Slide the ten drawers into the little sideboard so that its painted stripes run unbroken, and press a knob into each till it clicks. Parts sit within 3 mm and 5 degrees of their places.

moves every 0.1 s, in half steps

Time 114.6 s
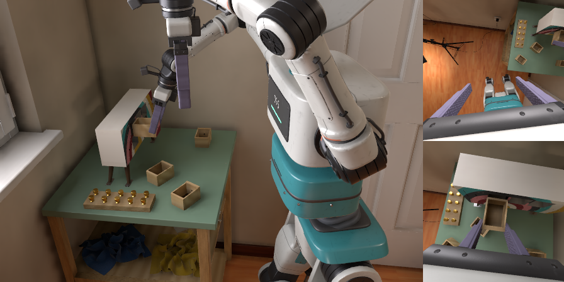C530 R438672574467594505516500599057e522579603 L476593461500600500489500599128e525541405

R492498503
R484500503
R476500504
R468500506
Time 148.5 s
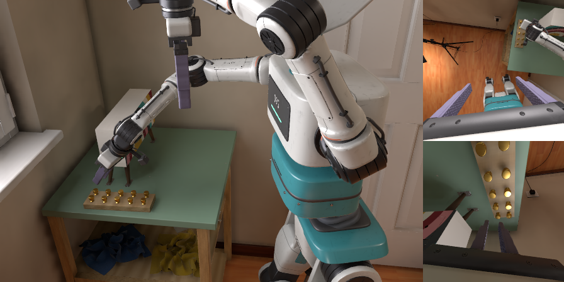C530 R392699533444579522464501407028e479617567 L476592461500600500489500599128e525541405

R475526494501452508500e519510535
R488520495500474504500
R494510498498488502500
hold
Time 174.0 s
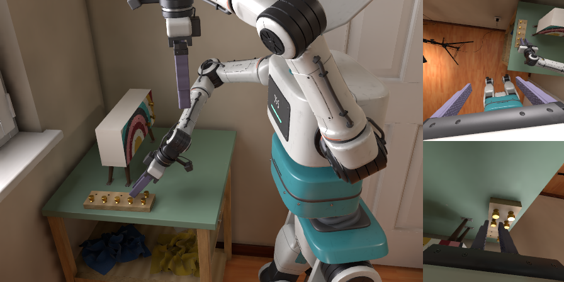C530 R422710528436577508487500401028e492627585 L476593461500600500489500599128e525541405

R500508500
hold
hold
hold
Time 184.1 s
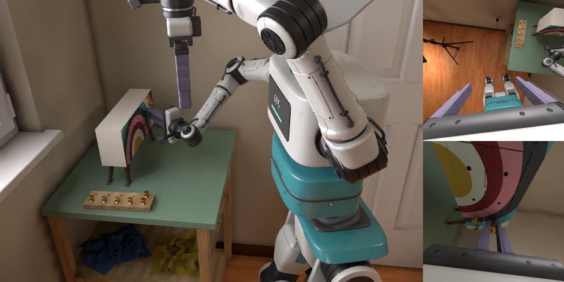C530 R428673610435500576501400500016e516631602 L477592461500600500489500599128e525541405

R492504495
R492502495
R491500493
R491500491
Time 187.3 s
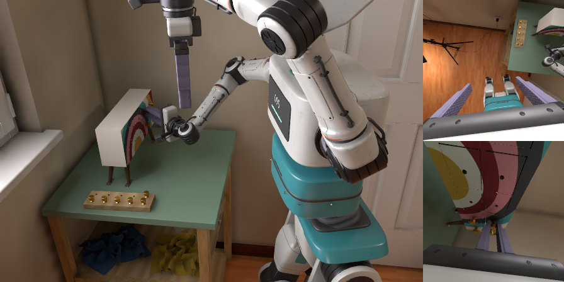C530 R427671609436502577499400502016e516631602 L477592461500600500489500599128e525541405

R492498503500502502500
R498502500500500500500
hold
hold
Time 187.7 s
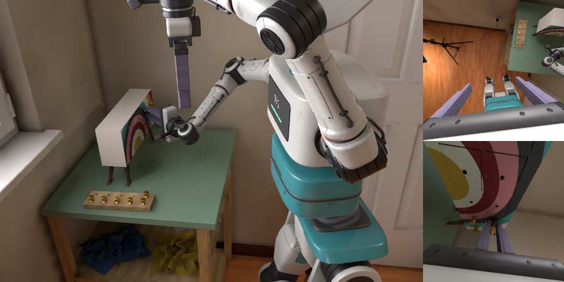C530 R427672609437502577499400502016e515631602 L476592461500600500489500599128e525541405

hold
hold
R496500500502496502500
R492502499502494504500
R490500499
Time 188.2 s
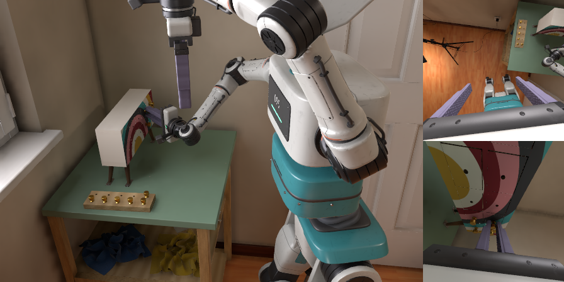C530 R427672609435500576500400500016e516632602 L477592461500600500489500599128e525541405

R486500499500496500500
R482500499
R480500497
R486500497
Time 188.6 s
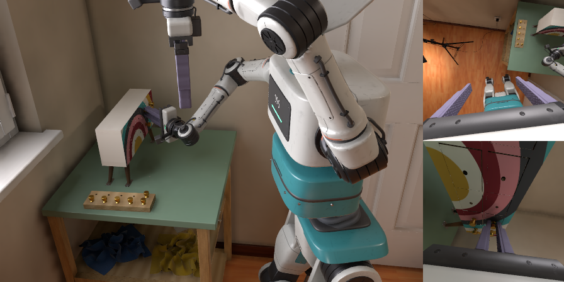C530 R426672609435500576500400500016e515632602 L477592461500600500489500599128e525541405

hold
hold
R492500499500498500510
R498500500500498500512
hold
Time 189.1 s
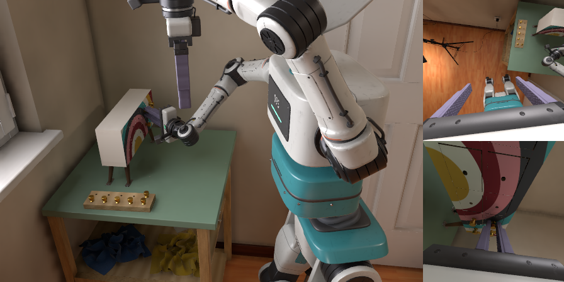C530 R426672609435500576500400500016e515632602 L476593461500600500489500599128e525541405

R498500500
hold
R502500500
R510502497
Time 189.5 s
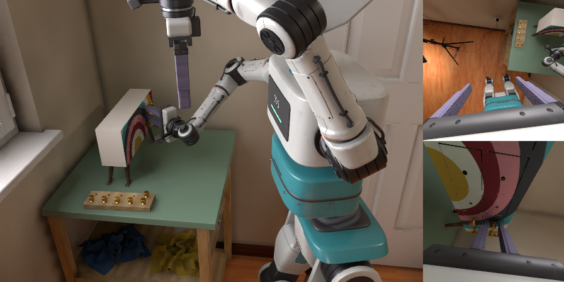C530 R426672609435500576500400500028e516632602 L476593461500600500489500599128e525541405

R521502492500500498500
R528504474497494492500
R527508452497484486500
R512514423498474476500
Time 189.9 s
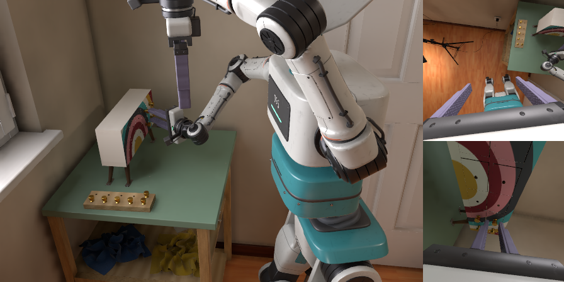C530 R431673602429507570492400501028e519630604 L476593461500600500489500599128e525541405

R494520398499464466500
R481524379503458460500
R478526371507454455500e484486497
R476524367509454455500
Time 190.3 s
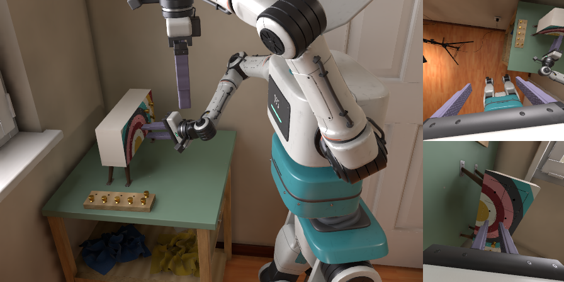C530 R428678579417526549466406493028e518628604 L476593461500600500489500599128e525541405

R478524367513452457500
R480526369517452457500
R480524369521452458500
R482522369523452462500
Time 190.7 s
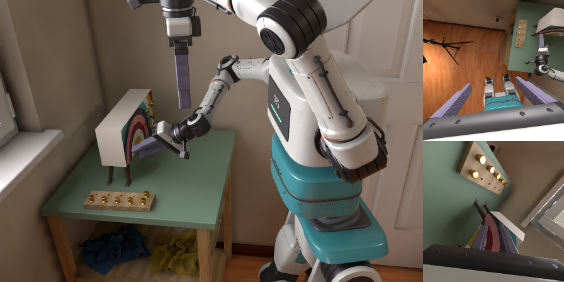C530 R424683550417549524445424465028e509628599 L476592461500600500489500599128e525541405

R483524373527452464500e432500451
R475524385532452466500e428492443
R465526402534452469500e433490441
R447530432536452473500e444484446
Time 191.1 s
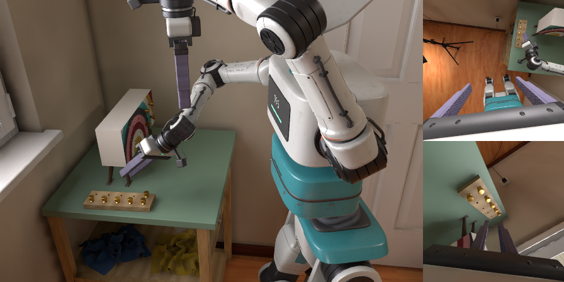C530 R417689522427568508450455427028e494628587 L476593461500600500489500599128e525541405

R427534463538452475500
R405536493541454479500
R395538512539454483500
R405540517535460487500
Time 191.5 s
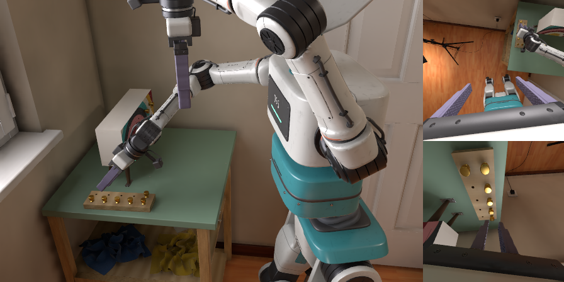C530 R397697521435576507474487404028e484624575 L476593461500600500489500599128e525541405

R423536518530468494500
R451528512520478499500
R475520508510488499500
R490512507
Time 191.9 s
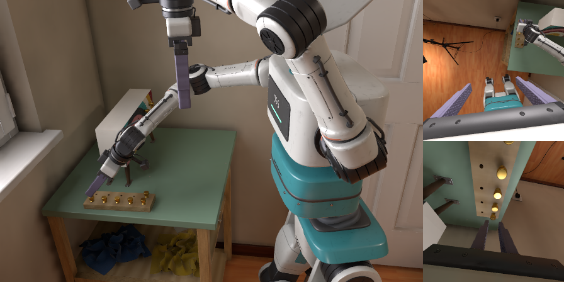C530 R387703522436577507488499401028e480624567 L476593461500600500489500599128e525541405

hold
hold
hold
R500508500
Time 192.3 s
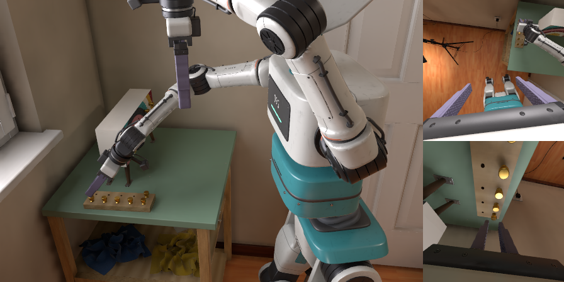C530 R387703523436577507488499401028e480625567 L476593461500600500489500599128e525541405

R498516500
R498526502502500502500
R500532502
R500528500
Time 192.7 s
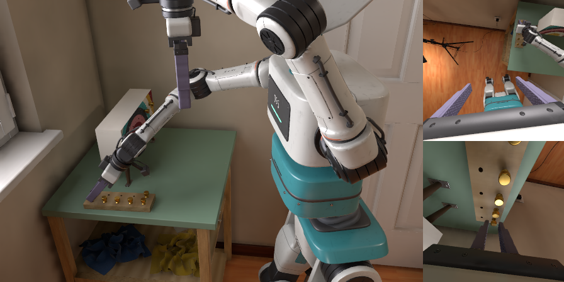C530 R387708523436576508488500401028e480628565 L476593461500600500489500599128e525541405

R498518500500500500472
R500510500
hold
hold
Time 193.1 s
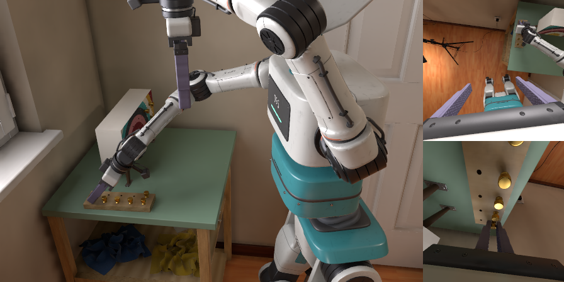C530 R387711523436576508488500401016e480629565 L476593461500600500489500599128e525541405

R500498500
R500492500
R502482502498502500500
R513470507492508501500
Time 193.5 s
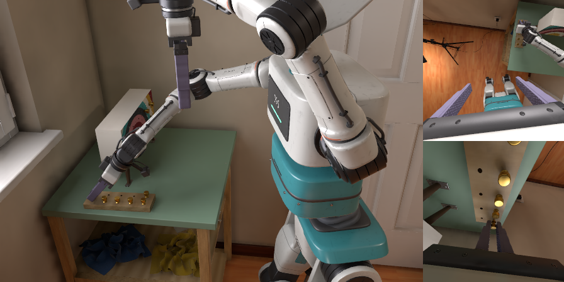C530 R387708523436576508487499401016e480628565 L476593461500600500489500599128e525541405

R529464516484518503500
R552462530471532508500
R573464545457544513500e555498588
R590466555449554522500e575508597
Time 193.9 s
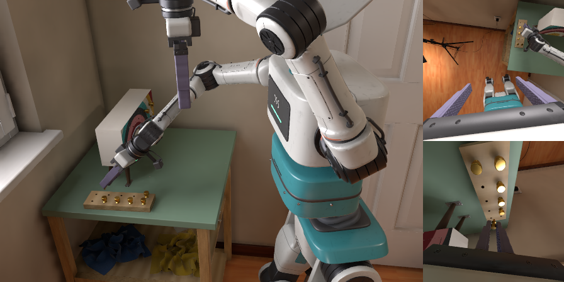C530 R400700531432573506462472412016e488626580 L476593461500600500489500599128e525541405

R601466563446562530500e585516588
R603466567449566538500
R599464571453566544500
R588466580458564549500
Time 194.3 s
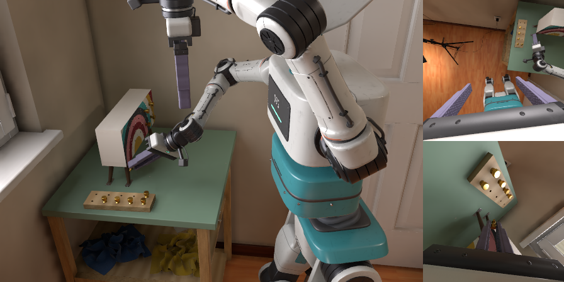C530 R420693544420558516444436448016e506630597 L476593461500600500489500599128e525541405

R571470593464564555500
R544478611472566560500
R523486625478566562500e509540487
R510492632486564561500
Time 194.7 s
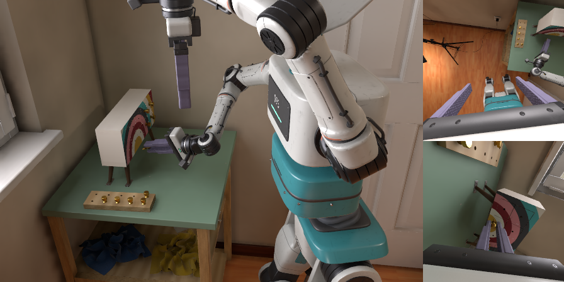C530 R430687571417524550469405494016e514637599 L476593461500600500489500599128e525541405

R499494628494560559500
R494496605499548546500
R490498575502534532500
R489500541501520518500
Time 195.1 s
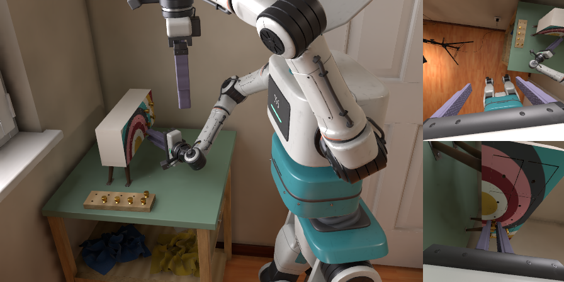C530 R429687591433500574499400500016e512646593 L476593461500600500489500599128e525541405

R489500517500508506500
R492500505500502500500
hold
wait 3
R498498502
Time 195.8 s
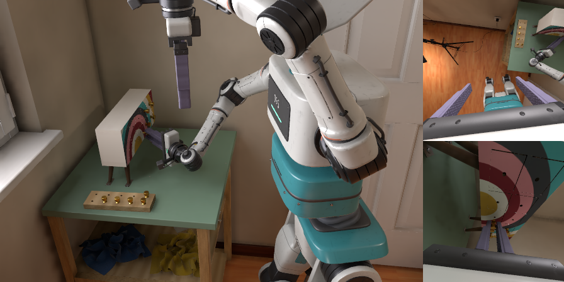C530 R427687592435500576500400500016e511647591 L476593461500600500489500599128e525541405

hold
R494498502
R492500503
R490500503
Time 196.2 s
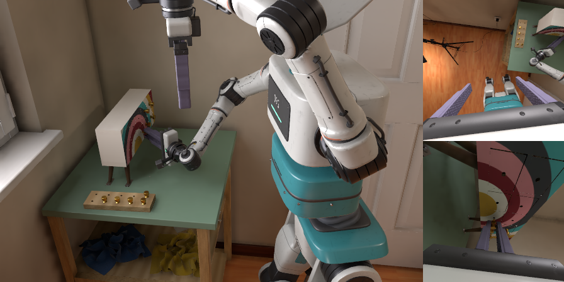C530 R426686593435499576500400500016e511647591 L476593461500600500489500599128e525541405

R488500501
R486498501
R484498501
R480498501
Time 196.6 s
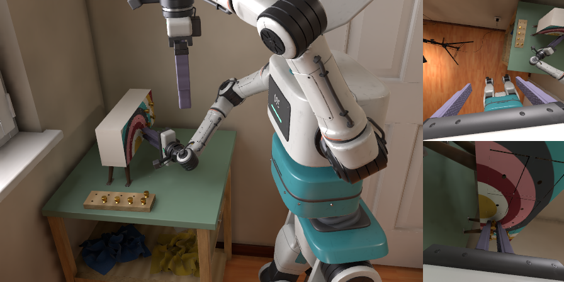C530 R424686593435500576500400500016e510647590 L477592461500600500489500599128e525541405

R478496504
R480496503
hold
hold
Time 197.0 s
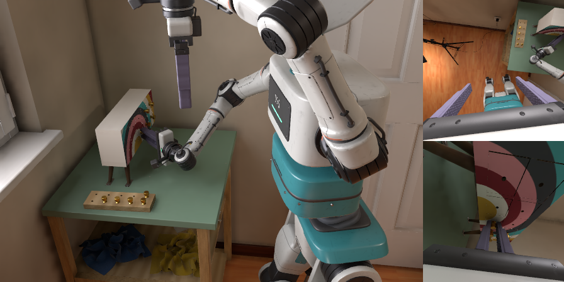C530 R423686593435500576500400500016e509647590 L477592461500600500489500599128e525541405

R494498500500500500510e494494500
R500500500500500500512
hold
hold
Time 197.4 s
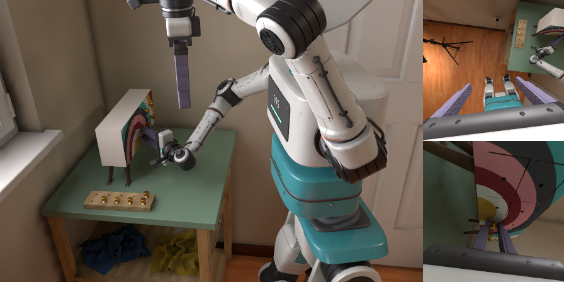C530 R423686593436500577500400500024e508647590 L476593461500600500489500599128e525541405

R500500502
R502500500
R505500490500494496500
R510500477499486488500
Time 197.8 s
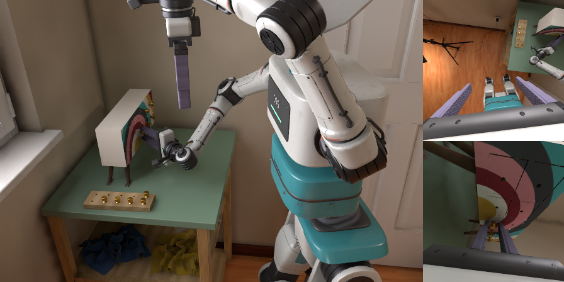C530 R424686592433502574497400500028e509646590 L476593461500600500489500599128e525541405

R513500453498472472500
R511498429499456456500
R507494405506440441500
R506496389515430433500
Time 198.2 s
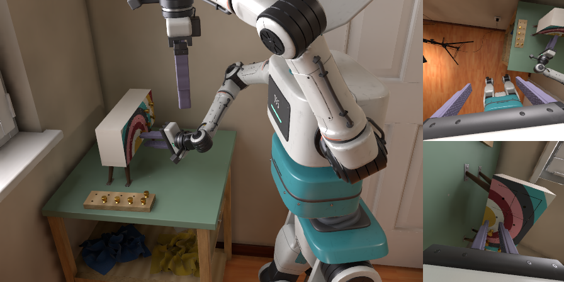C530 R426686575416529547463408490028e515636600 L476593461500600500489500599128e525541405

R508502385523426432500
R512510385531426434500
R514524389542426439500e482466501
R514536395548424446500e459480483
